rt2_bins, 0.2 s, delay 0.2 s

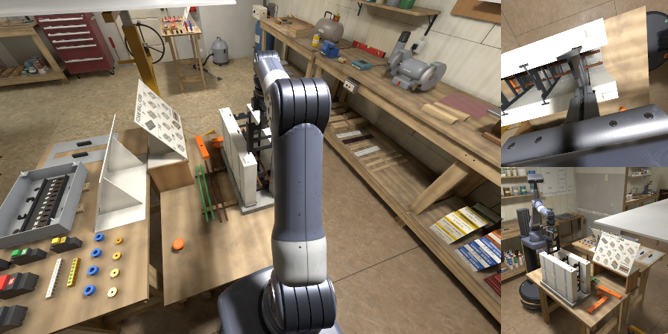R 604 -146 469, 1 -1 -100, -100 3 -1, 4. Base. Head -20 47. Camera 16 125 920, 64 -24 -73, -35 -94 0

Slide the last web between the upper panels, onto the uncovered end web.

0 128 128 126 128 128 128 255 128 128 128 128 128
